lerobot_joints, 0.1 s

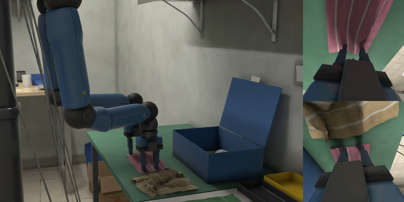R joints -28 1 88 -1 -87 118, 407 -43 816, 4 0 -100, -100 -1 -4, 40. L joints -8 -4 94 0 -88 -82, 414 169 816, 4 0 -100, -100 0 -4, 40. Torso joints 777. Base. Camera -41 -1387 1334, 31 93 -18, 95 -32 0
{"right_j1.pos": -28.4, "right_j2.pos": 1.2, "right_j3.pos": 88.2, "right_j4.pos": -0.8, "right_j5.pos": -87.4, "right_j6.pos": 118.1, "right_grip.pos": 43, "left_j1.pos": -8.3, "left_j2.pos": -4.1, "left_j3.pos": 94.1, "left_j4.pos": -0.4, "left_j5.pos": -88.0, "left_j6.pos": -81.6, "left_grip.pos": 43, "t1.pos": 777.0, "forward.pos": 0.0, "left.pos": 0.0, "turn_left.pos": 0.0}

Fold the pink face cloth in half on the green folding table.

{"right_j1.pos": -28.5, "right_j2.pos": 1.2, "right_j3.pos": 88.3, "right_j4.pos": -0.8, "right_j5.pos": -87.5, "right_j6.pos": 118.2, "right_grip.pos": 43, "left_j1.pos": -8.4, "left_j2.pos": -4.2, "left_j3.pos": 94.4, "left_j4.pos": -0.4, "left_j5.pos": -88.2, "left_j6.pos": -81.6, "left_grip.pos": 43, "t1.pos": 777.0, "forward.pos": 0.0, "left.pos": 0.1, "turn_left.pos": 0.0}
